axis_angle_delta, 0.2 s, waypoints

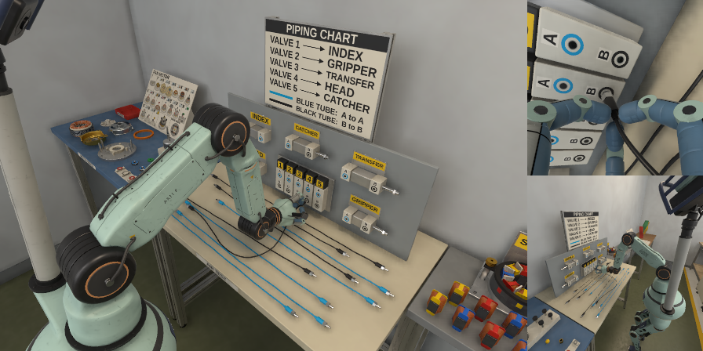R 635 -18 66, 96 4 -28, -29 15 -95, 10, tips 0 -13 132, 11 6 133, -12 7 133. Base. Camera -125 -561 799, 61 58 -55, 69 -72 0

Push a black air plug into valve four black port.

position: 0.7 0.0 -0.1; rotation: 0.20 0.75 0.64 0.4; gripper: 0.3; thumb: 0.0 0.3 -0.1; index: -0.5 -0.3 -0.2; middle: 0.7 -0.4 -0.2
base: 0.0 0.0 0.0
